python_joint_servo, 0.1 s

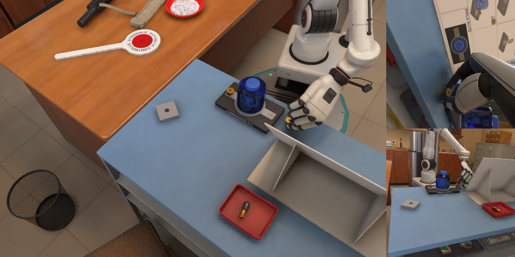R joints -23 -4 131 -82 54 43, 537 14 20, 2 -59 -81, 100 1 2, 10, tips 20 42 177, 23 86 178, 9 63 94, -14 58 84, -31 58 76. Torso joints 311. Base. Camera 1239 -5 926, -50 -26 -82, -39 92 -5
arm.servo_j([-0.409, -0.068, 2.282, -1.434, 0.948, 0.756])
arm.gripper.move(0.010)
arm.move_thumb(0.020, 0.042, 0.177)
arm.move_index(0.023, 0.086, 0.178)
arm.move_middle(0.009, 0.063, 0.094)
arm.move_ring(-0.014, 0.058, 0.084)
arm.move_little(-0.031, 0.058, 0.076)
torso.move(0.311)
base.move(0.000, 0.000, 0.000)

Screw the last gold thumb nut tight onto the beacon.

arm.servo_j([-0.408, -0.078, 2.276, -1.423, 0.953, 0.734])
arm.gripper.move(0.000)
arm.move_thumb(0.021, 0.048, 0.175)
arm.move_index(0.022, 0.081, 0.177)
arm.move_ring(-0.015, 0.060, 0.083)
arm.move_little(-0.030, 0.058, 0.076)
